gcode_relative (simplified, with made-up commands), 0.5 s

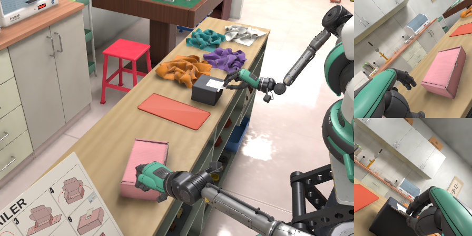R 446 -454 87, 78 -13 -61, 61 -11 79, 0, tips 15 40 123, 23 53 125, 6 53 125, -10 40 63, -21 39 57. L 574 251 140, 29 -17 -94, -79 51 -34, 56, tips 15 -11 124, 24 -82 125, 6 -82 125, -10 -40 66, -22 -39 60. Base. Camera 389 890 873, 16 -79 -59, -97 -23 5

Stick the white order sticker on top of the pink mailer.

T1 G91 G1 X-8.2 Y2.7 Z43.2 A0.0 B0.0 C0.0 S0.1
T1 M100 (middle) 0.8 -0.4 -0.1
T1 M100 (ring) 0.2 0.8 -4.4
T1 M100 (little) -0.5 0.6 -2.8
T2 G91 G1 X0.0 Y0.0 Z0.0 A0.0 B0.0 C0.0 S55.3
